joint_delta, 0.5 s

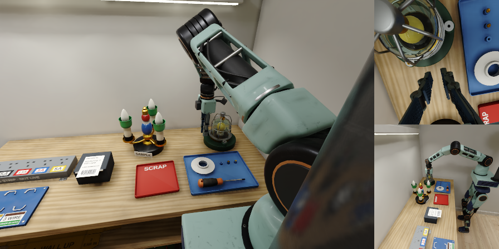R joints -19 67 -38 70 42 57 61, 649 -16 95, 0 0 -100, -100 -8 0, 22. Torso joints 454. Base. Camera -87 187 580, 85 -13 -51, -14 -99 2

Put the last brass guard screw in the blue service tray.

R573604448267535614863500 B500500500
